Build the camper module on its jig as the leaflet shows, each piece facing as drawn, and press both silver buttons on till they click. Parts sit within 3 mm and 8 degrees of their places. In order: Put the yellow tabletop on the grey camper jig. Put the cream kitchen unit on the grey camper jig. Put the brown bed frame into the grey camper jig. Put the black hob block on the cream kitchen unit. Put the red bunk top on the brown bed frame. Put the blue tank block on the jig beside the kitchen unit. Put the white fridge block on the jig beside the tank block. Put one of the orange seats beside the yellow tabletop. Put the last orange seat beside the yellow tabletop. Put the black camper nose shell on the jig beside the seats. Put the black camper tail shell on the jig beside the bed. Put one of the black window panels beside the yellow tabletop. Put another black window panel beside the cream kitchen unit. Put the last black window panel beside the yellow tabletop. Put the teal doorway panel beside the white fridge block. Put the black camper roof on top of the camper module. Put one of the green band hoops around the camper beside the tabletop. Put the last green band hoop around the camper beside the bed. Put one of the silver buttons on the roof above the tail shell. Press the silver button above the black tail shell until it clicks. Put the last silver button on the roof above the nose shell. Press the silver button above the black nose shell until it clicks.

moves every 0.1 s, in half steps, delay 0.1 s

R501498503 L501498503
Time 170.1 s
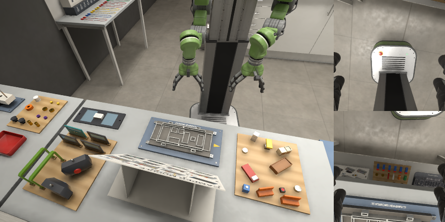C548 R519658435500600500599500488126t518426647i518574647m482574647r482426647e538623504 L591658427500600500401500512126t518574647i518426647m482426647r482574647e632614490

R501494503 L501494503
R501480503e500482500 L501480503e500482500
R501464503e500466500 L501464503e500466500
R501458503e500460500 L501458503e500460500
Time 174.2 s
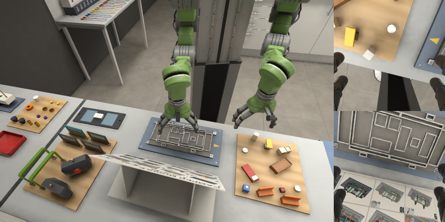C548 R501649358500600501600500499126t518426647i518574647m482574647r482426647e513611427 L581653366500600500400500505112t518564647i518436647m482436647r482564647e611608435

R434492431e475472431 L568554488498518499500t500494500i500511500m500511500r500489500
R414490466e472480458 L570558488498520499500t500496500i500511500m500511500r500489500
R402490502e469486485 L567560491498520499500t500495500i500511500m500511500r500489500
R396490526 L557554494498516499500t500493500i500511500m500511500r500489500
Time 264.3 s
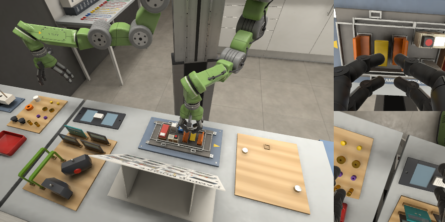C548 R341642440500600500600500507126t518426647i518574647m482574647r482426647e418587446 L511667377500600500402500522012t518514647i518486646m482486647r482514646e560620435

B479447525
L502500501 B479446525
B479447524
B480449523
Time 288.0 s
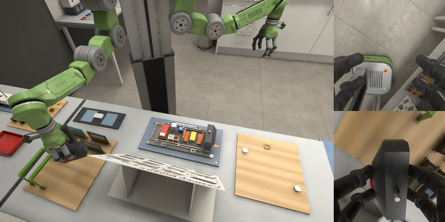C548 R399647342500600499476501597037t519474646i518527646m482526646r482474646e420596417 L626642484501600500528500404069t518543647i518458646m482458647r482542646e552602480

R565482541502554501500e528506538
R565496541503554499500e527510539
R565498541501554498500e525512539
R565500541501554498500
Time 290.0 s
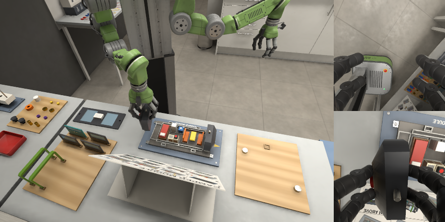C548 R471651383499600499598501482037t519474646i518527646m482526646r482474646e435613447 L626643485500600500528500404069t518543647i518458646m482458647r482542646e552602480

R514580513501514498500
R505560504
R499538502
R497516501
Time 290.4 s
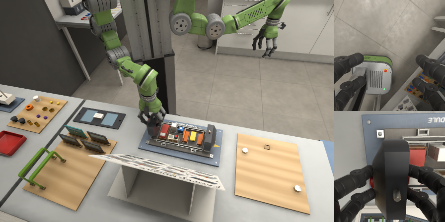C548 R474667385499600500596501473037t519474646i518527646m482526646r482474646e435620448 L626643484500600500528500404069t518543647i518458646m482458647r482542646e552602480

hold
hold
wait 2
R496498500
hold
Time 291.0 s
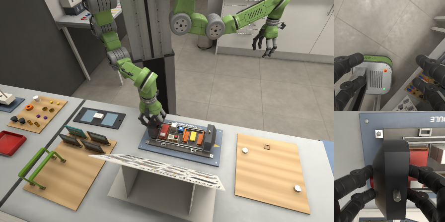C548 R474667385500600500596500473037t519474646i518527646m482526646r482474646e435620449 L626643485500600500528500404069t518543647i518458646m482458647r482542646e552602480

R496498500
hold
hold
hold
R499502502
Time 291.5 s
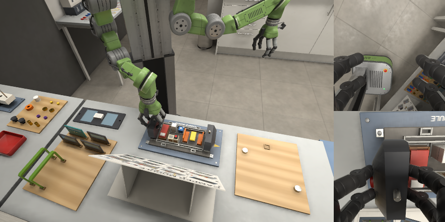C548 R474667384500600500596500473037t519474646i518527646m482526646r482474646e435620449 L626643485500600500528500404069t518543647i518458646m482458647r482542646e552602480

R498506504
R498508504498502499500
R497510501
R497508501
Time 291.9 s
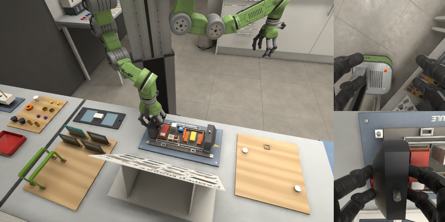C548 R474669385500600499596500472037t519474646i518527646m482526646r482474646e434621449 L626643485500600500528500404069t518543647i518458646m482458647r482542646e552602480

R497506501
R497504501
hold
hold
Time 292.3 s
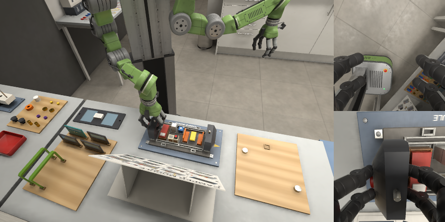C548 R474671385500600499596500472037t519474646i518527646m482526646r482474646e434622450 L626643485500600500528500404069t518543647i518458646m482458647r482542646e552602480

R497500501t500517494i500476492m500476491r500524492
Rt500506498i500491498m500491498r500509498
Rt500499500i500501500m500501500r500499500
Rt500499500i500501500m500501500r500499500
Rt500499500i500501500m500501500r500499500
R497498501t500498500i500502500m500501500r500498500
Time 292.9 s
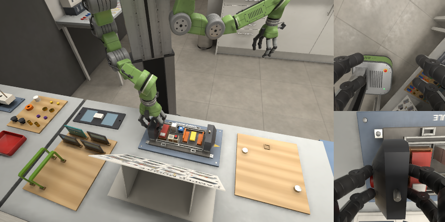C548 R474671385500600499596500472041t519472646i518529646m482529646r482471646e434622450 L626643485500600500528500404069t518543647i518458646m482458647r482542646e552602480

R497488501t500498500m500502500
R497472501
R499452502
R499440502t500499500m500501500r500499500
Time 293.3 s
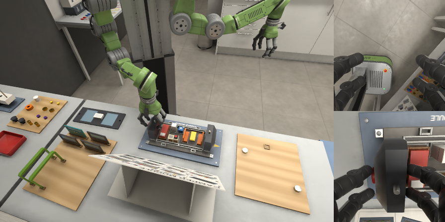C548 R474665385500600499596500472045t519470646i518531646m482530646r482470646e434620449 L626643485500600500528500404069t518543647i518458646m482458647r482542646e552602480

R497448501
R497464501t500499500i500501500m500501500r500499500
R497482501
R497494501
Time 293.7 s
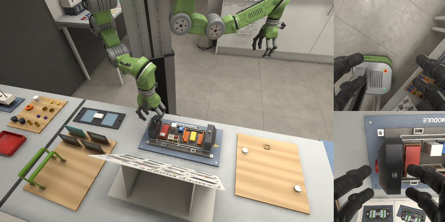C548 R474656385500600499596500472046t519469646i518531646m482531646r482469646e435616448 L626643485500600500528500404069t518543647i518458646m482458647r482542646e552602480

hold
hold
B500500499
R497500501 B500502492
B499506480
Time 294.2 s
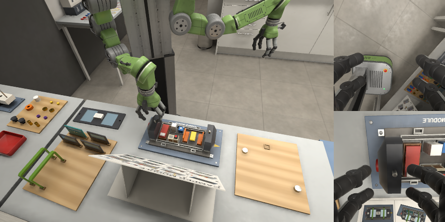C548 R473656385500600499596500471047t519469646i518531646m482531646r482469646e435616448 L626642482500600500527499404069t518543647i518458646m482458647r482542646e552602480

B499511465
B499515452
B499519441
B498521434
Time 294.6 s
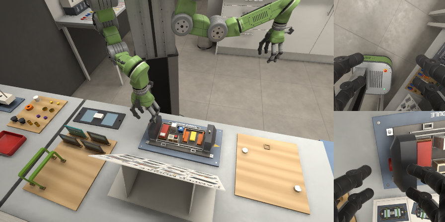C548 R464656388500600499590500456047t519469646i518531646m482531646r482469646e436616456 L630642461500600500511499401069t518543647i518458646m482458647r482542646e556602471

B498522429
B499522427
B499522428
B499521433
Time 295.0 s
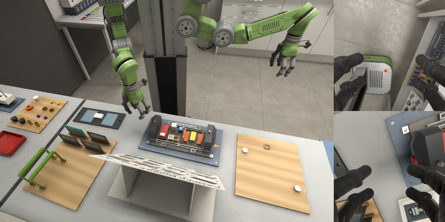C548 R452656395500600499578500438047t519469646i518531646m482531646r482469646e440616467 L631643430500600500490500401069t518543647i518458646m482458647r482542646e560602456

B499518441
B499515451
B499511464
B499506479
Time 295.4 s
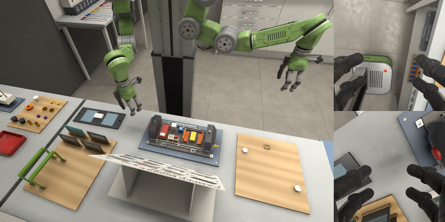C548 R447656400499600499570500429047t519469646i518531646m482531646r482469646e443616474 L628643412500600500477500403069t518543647i518458646m482458647r482542646e561602445

hold
hold
hold
hold
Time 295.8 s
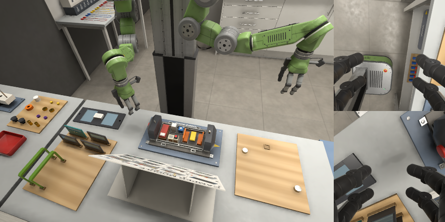C548 R445656401500600499569500428047t519469646i518531646m482531646r482469646e444616475 L627642411500600499476500403069t518543647i518458646m482458647r482542646e561602444

hold
R496500498500496500500m500499500r500501500
R489500495500488500500t500506500i500494500m500494500r500506500
R481500488500478500500t500511500i500489500m500489500r500511500
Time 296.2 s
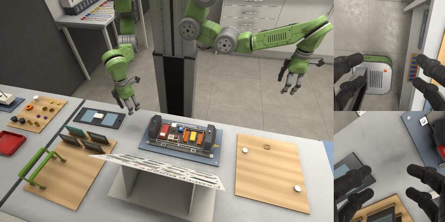C548 R445657400499600500572500431044t519470646i518530646m482530646r482470646e444615474 L627643411500600500476500403069t518543647i518458646m482458647r482542646e561602444

R473500482500470500500t500511500i500489500m500488500r500511500
R466500477500462500500m500493500r500507500
R465502474498456499500t500505499i500492498m500492498r500508498
R463502474498454499500t500501500i500499500m500499500r500501500
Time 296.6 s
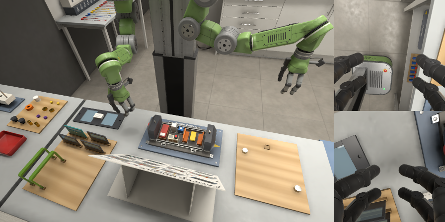C548 R437657394500600499590500457020t519482646i518518645m482517646r482483645e443614469 L627643411500600499476500403069t518543647i518458646m482458647r482542646e561602444

R463502474500454500500i500499500m500499500r500501500
R463500474499454502500t500508497i500489496m500488496r500512496
R461500473499454502500t500501501i500500501m500499501r500500501
R461500475500454500500t500502500i500498500m500497500r500503500
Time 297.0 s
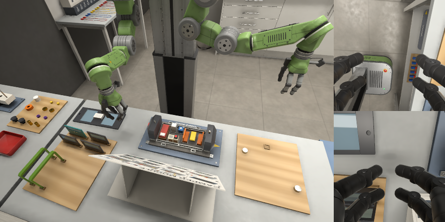C548 R431658388500600500599500486010t519486645i518513644m482511644r482488644e441611463 L627643411500600500476500403069t518543647i518458646m482458647r482542646e561602444

R463500474498454499500t500508497i500489496m500489496r500511496
R463500474497454501500t500499501i500502501m500503501r500498501
R463500474499456502500
R463502476500456500500
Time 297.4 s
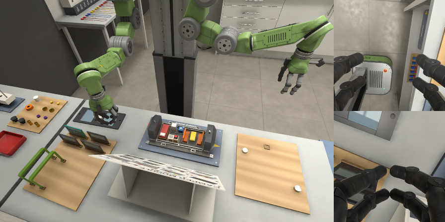C548 R422658381500600500597500525014t519485646i518515646m482514646r482486646e438609456 L627643411500600500476500403069t518543647i518458646m482458647r482542646e561602444

R463502476498454499500r500496501
R463500474497454501500i500501501
R463500474499454502500
R463500474500454500500
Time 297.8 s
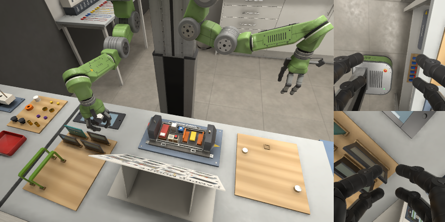C548 R415659376500600501585499553017t519484647i518517647m482516646r482484646e434606450 L627643411500600499476500403069t518543647i518458646m482458647r482542646e561602444

R463500474498454499500
R463500474497456501500
R463502474497456501500
R463502474499454502500
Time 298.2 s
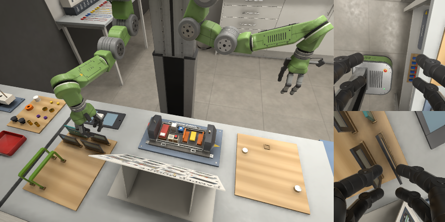C548 R407659370500600500562499578017t519484647i518516647m482516646r482484646e430602443 L627643411500600500476500403069t518543647i518458646m482458647r482542646e561602444

R463506476499454502500
R466514477497460501500e483484473
R473520482498466499500
R482522490498480499500
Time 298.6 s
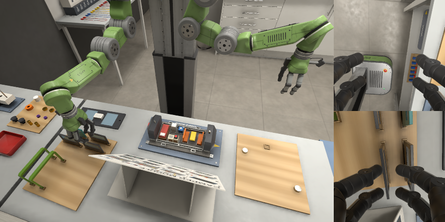C548 R400662364500600501535499594017t519484647i518516647m482516646r482484646e426599436 L627642411500600499476500403069t518543647i518458646m482458647r482542646e561602444

R493522497497492501500
R499514502
hold
hold
